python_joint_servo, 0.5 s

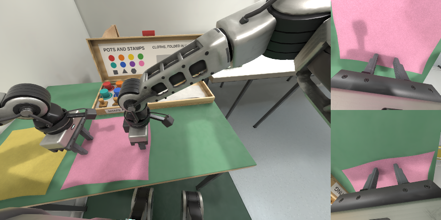R joints 111 -8 -115 100 -72 57 -1, 308 100 17, 0 5 -100, -99 -17 -1, 43. L joints 92 88 -102 139 -97 80 -29, 276 297 18, 1 -5 -100, -99 -16 0, 43. Torso joints 233. Base. Head 4 47. Camera 120 6 386, 68 5 -73, 7 -100 0
right.servo_j([1.937, -0.139, -2.010, 1.744, -1.258, 1.002, -0.019])
right.gripper.move(0.043)
left.servo_j([1.599, 1.535, -1.781, 2.425, -1.686, 1.403, -0.512])
left.gripper.move(0.043)
torso.move(0.233)
base.move(0.000, 0.000, 0.000)
head.move(0.070, 0.819)

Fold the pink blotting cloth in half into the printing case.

right.servo_j([1.933, -0.139, -2.013, 1.737, -1.259, 1.003, -0.025])
left.servo_j([1.597, 1.523, -1.779, 2.408, -1.683, 1.401, -0.518])
